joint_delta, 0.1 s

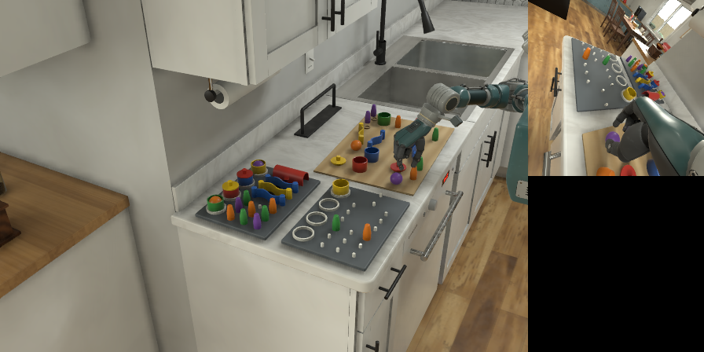R joints 48 63 -50 134 69 -66 13, 413 -104 93, 1 1 -100, 64 77 1, 13, tips 15 27 124, 15 67 125, 6 44 74, -10 40 66, -21 39 60. Torso joints 737. Base. Camera -31 1332 955, 48 -71 -52, -84 -53 -5

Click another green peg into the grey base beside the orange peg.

R464604530479588570398499t500500500i500500500m500500500r500500500l500500500 B500500500
